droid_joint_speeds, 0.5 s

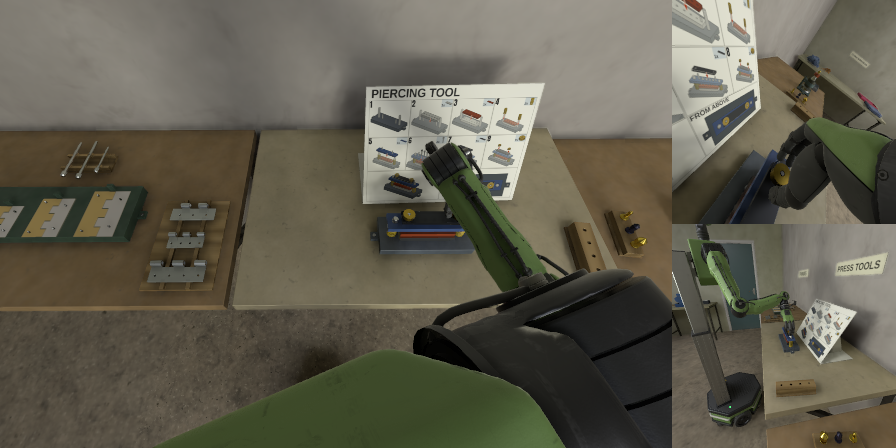R joints 4 35 98 -111 103, 385 -461 120, 1 2 -100, -31 -95 -2, 37, tips 15 20 124, 24 72 126, 6 72 125, -10 40 64. Torso joints 873. Base. Camera 113 -25 762, 48 -19 -86, -37 -93 0

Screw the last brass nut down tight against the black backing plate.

[-0.18, 0.07, 0.18, 0.26, -0.32, 0.63, 0.000, 0.000, 0.000, 0.000, 0.000, 0.000, 0.000, 0.000, 0.000, 0.000, -0.001, 0.002, 0.000, 0.000, 0.000, 0.000]
